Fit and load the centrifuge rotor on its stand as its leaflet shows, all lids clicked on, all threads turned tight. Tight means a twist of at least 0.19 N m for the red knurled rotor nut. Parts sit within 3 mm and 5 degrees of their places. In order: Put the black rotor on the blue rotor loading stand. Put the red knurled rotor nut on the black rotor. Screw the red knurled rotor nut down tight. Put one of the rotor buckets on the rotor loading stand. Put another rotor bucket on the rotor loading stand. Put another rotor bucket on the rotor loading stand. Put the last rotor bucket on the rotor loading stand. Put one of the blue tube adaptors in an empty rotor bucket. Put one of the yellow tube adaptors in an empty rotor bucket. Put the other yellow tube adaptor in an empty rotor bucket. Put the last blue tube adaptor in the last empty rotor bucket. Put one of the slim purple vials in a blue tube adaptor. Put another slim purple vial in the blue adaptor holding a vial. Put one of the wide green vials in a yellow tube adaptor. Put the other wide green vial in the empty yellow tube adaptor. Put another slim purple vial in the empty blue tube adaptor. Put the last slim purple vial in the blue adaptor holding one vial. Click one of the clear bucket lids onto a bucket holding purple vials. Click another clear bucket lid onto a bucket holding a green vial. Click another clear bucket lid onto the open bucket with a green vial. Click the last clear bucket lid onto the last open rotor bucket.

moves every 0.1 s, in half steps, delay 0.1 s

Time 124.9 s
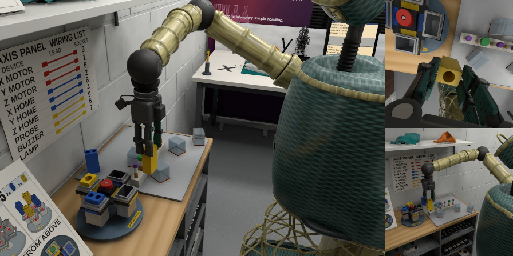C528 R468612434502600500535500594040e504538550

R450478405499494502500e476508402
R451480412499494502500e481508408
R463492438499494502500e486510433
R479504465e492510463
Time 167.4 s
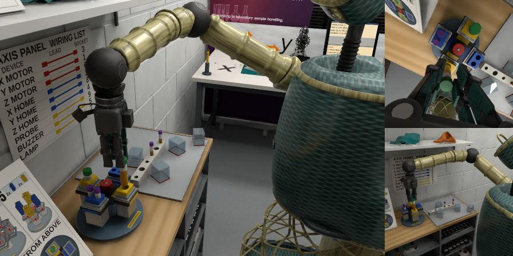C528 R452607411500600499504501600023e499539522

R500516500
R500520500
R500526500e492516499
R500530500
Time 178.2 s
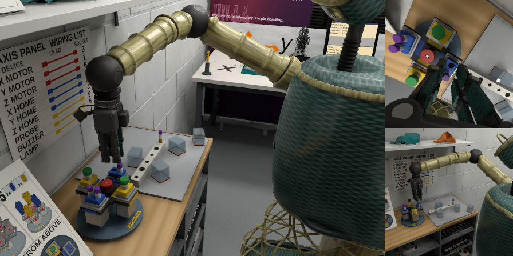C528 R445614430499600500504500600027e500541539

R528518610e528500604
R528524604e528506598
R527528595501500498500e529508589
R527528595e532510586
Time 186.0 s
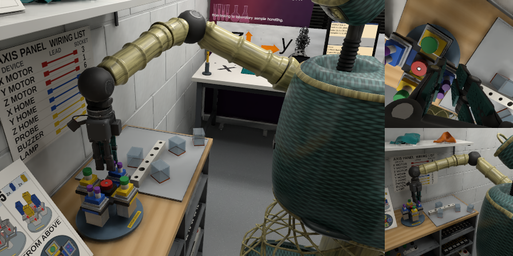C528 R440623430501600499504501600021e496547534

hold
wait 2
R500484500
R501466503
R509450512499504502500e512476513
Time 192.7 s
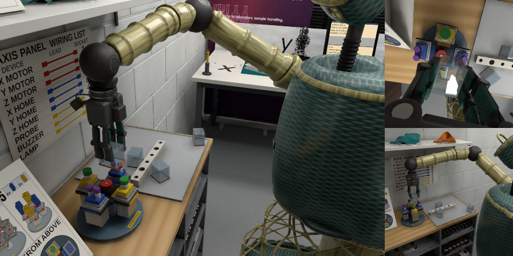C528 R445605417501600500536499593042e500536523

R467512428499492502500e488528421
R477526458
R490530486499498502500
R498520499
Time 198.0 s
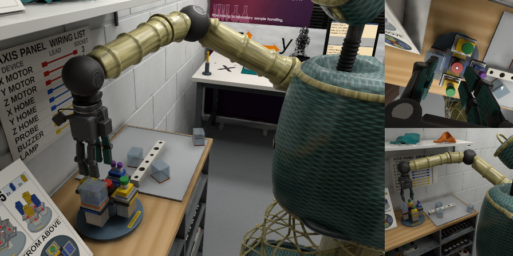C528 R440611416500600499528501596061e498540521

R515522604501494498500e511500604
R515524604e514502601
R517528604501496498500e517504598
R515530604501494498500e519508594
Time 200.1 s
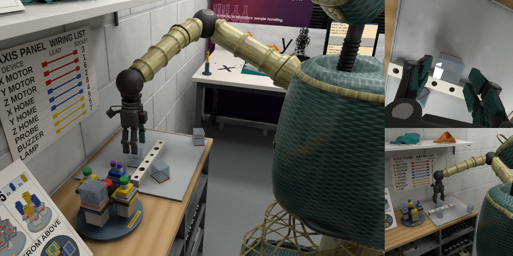C528 R450643481501600499518500598067e510553579

R501530498e494516500
R501520498
R500510500
hold
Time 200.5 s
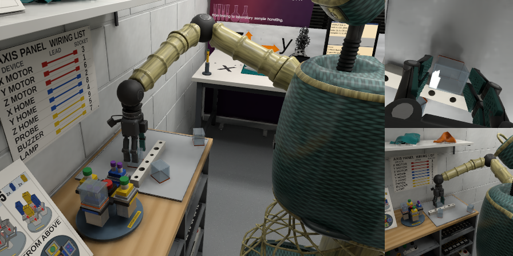C528 R450649481501600499518500598067e509556579

hold
R500500500500500500479
hold
hold
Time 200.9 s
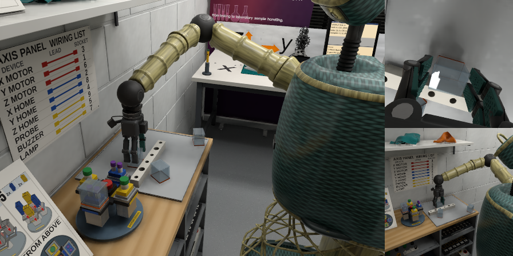C528 R450650481501600499518500598058e509556579

hold
hold
hold
R500484500499500502490
R499466497
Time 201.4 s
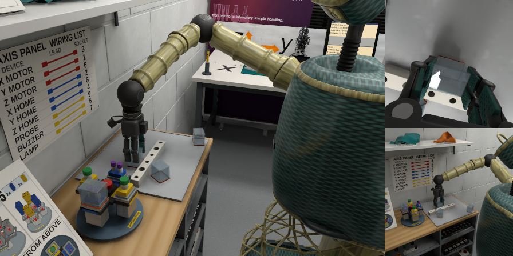C528 R450648481500600499518501598054e510555579

R497448486500502500500e503476491
R491440471e498476478
R481440446501502498500e485474454
R474442425500504500500e475476433
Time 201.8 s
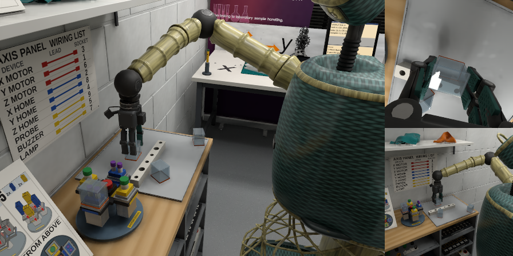C528 R447636475501600499519501598054e509550574

R470446412502506501500e471478421
R470448412e472482419
R470448412499504502500e475482418
R469448412499506502500e479482418
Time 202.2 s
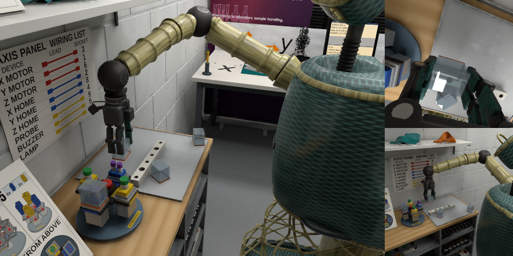C528 R442626458501600500522500598054e504546561

R469450410499506502500e480486414
R471450411500504500500e483488413
R470448412500504500500e484490411
R470450412499504502500e488490410
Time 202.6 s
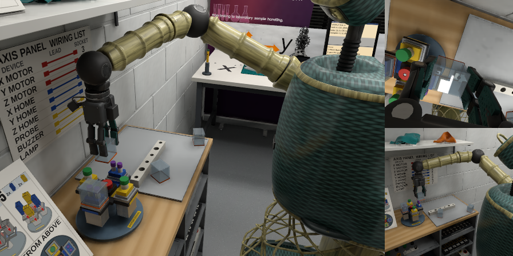C528 R434613436501600500526500596054e499543537

R470458412499504502500e491496409
R472468419499504502500e491502414
R483494449499504502500
R493518478
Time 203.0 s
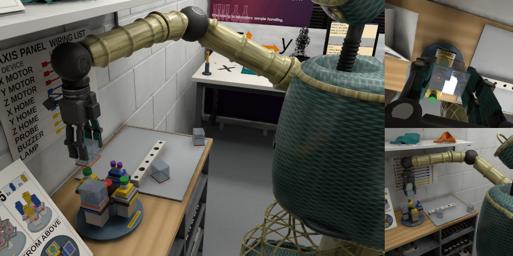C528 R429607420501600500529500596054e497543519

R497520497
R500508500
hold
hold
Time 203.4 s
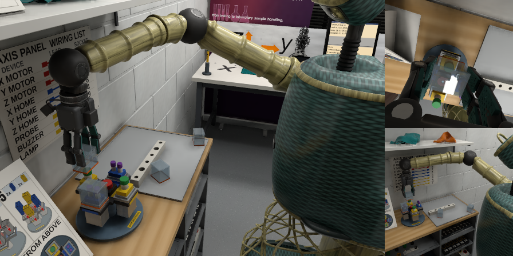C528 R428610419500600499529500596054e496544519

R500518500502500501500
R503538499504500501500
R504546495505500504500e494514493
R503540497507500505500e495512492
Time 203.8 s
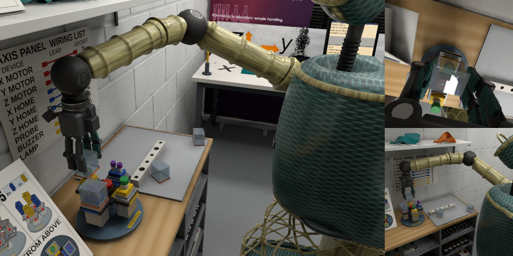C528 R429615419500600501529499596054e496544518

R503530497505500504500
R502520494503500503500
R501514496
R501508498
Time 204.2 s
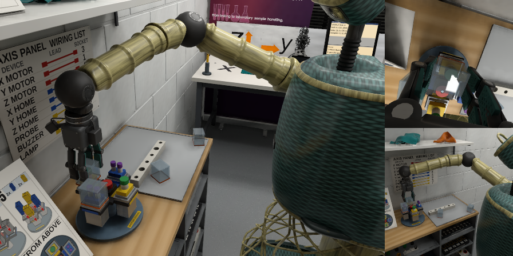C528 R429622418497600505529496595054e495546516

R499504504
R498502506
R497500508
R497500508
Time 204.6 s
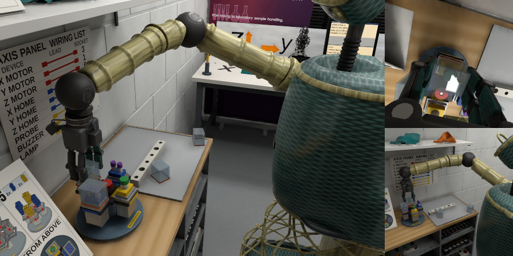C528 R429622419497600505529497596054e495547516

R498502506
R499506504501500498500
R499508504497500497500
R499506504495500496500
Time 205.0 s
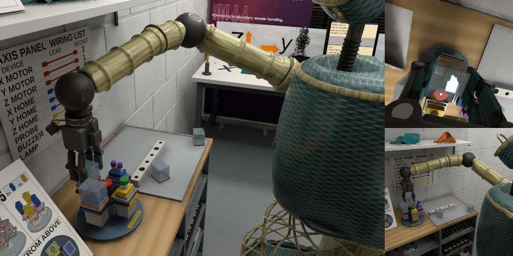C528 R429624419499600503530498595054e494548518

R499502502495500496500
R500502500497500497500
hold
hold
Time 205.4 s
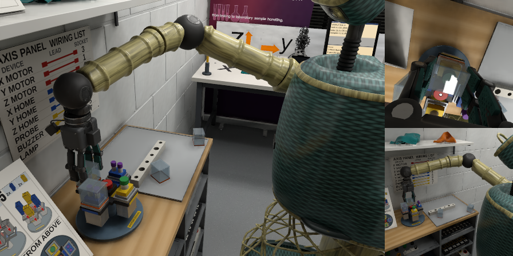C528 R428624420501600500530500595054e494549519

R501508498
R501516498e495516502
R501522498e494518504
R501524498e495516502
R501524498e498508499
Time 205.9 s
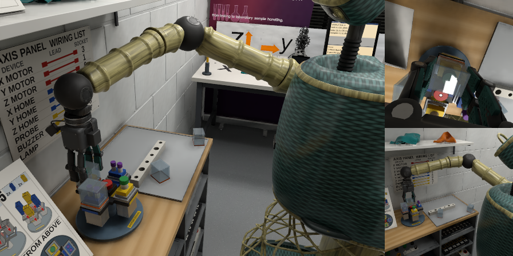C528 R428624420501600499530501595054e493551520

hold
hold
R503512499
R503500499500500500510
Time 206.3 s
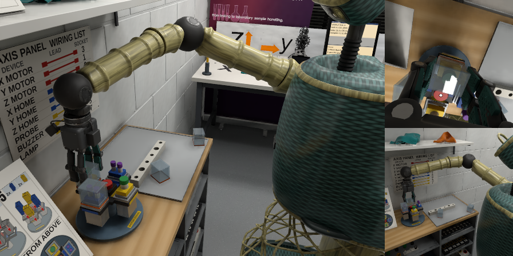C528 R428624420501600499530501595054e494550520

R501498498500500500507
hold
hold
hold
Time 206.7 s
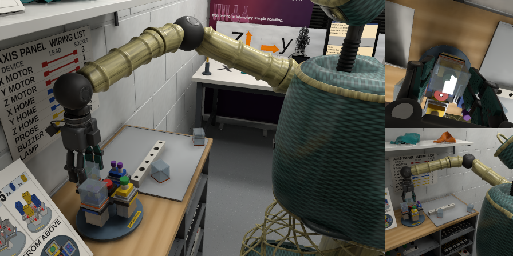C528 R428624419501600499530501595061e494550520

hold
R502484501
R502466501
R500446500e507480498
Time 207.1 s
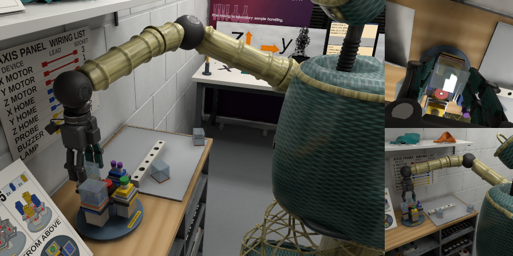C528 R428620420501600499530501595061e495548519

R505442504500498500500e509478503
R526458533500496500500e515472542
R549482563500492500506e520472580
R561500582500490500500e521478599
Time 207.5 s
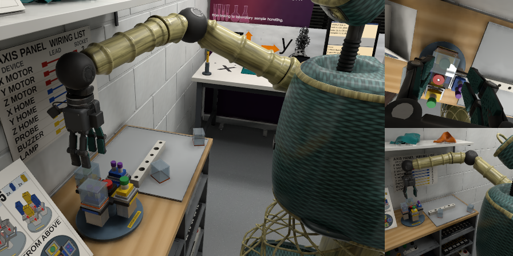C528 R434612426500600499527501596061e498542528

R565514584501490498500e524486603
R566520582501490498500e527490600
R565522584501490498500e530494598
R566520586501490498500e532496597
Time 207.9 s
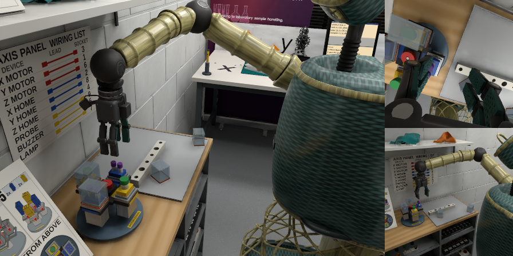C528 R448615444500600499519501598067e504539550

R566520586501490498500e535500596
R565520584501490498500e538502593
R565520584501490498500e542504590
R567522584501490498500e545506587
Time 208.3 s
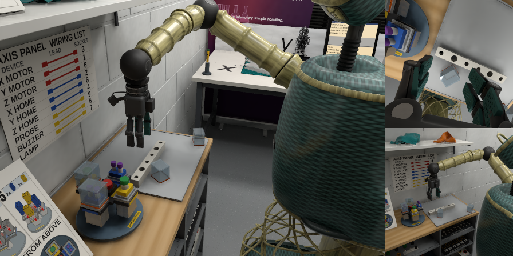C528 R462619462500600499512501599067e512539570

R567522584501488498500e547508586
R565520584501488498500e551510587
R565520584501490498500e554512584
R567522584501490498500e559516583
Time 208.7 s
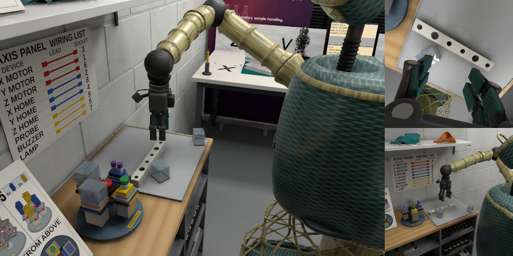C528 R476624481499600499503501600067e524541589

R567522584501490498500e562518580
R567520584501490498500e567520580
R565520584501490498500e571524579
R565520584501490498500e576526577
